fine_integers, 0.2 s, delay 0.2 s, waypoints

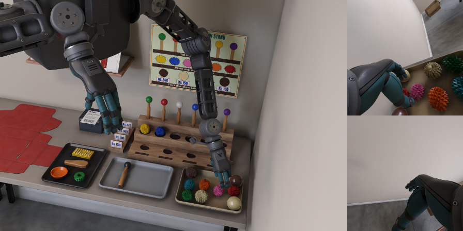R 422 -200 668, 0 0 -100, 100 0 0, 96, tips 15 -12 123, 21 106 124, 4 106 125, -13 107 122. L 348 408 86, 9 19 -98, -91 42 0, 58, tips 15 -10 124, 23 -83 126, 6 -83 125, -10 -40 66. Base. Camera 1091 -641 1170, -60 60 -53, 68 73 7
42188,-20031,66764,-22207,-22207,0,9600,1494,-1203,12306,2112,10565,12424,394,10633,12532,-1255,10669,12162,34760,40796,8559,-15929,24917,1676,5808,1502,-1021,12447,2328,-8313,12567,635,-8344,12537,-988,-4033,6613,0,0,0

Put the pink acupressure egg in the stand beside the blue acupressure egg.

42131,-20041,66832,-22204,-22211,12,9600,1492,-1200,12307,2112,10562,12425,393,10631,12533,-1256,10666,12164,34760,40796,4559,-15964,24881,1682,5830,1525,-1050,12473,2333,-8330,12567,584,-8338,12517,-987,-4025,6530,-20,-9,-1
